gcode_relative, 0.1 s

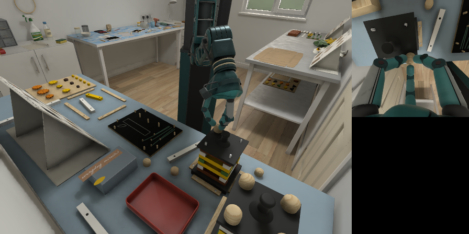R 433 115 164, 11 4 -99, -88 -46 -12, 17, tips 0 -17 153, 14 8 152, -15 9 153. Base. Camera 900 75 501, -80 -17 -58, -23 97 3

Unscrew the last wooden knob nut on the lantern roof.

G91 G1 X-0.6 Y-0.3 Z-1.0 A-1.0 B-0.5 C9.5 S16.2
M100 (middle) 1.2 -0.4 0.4
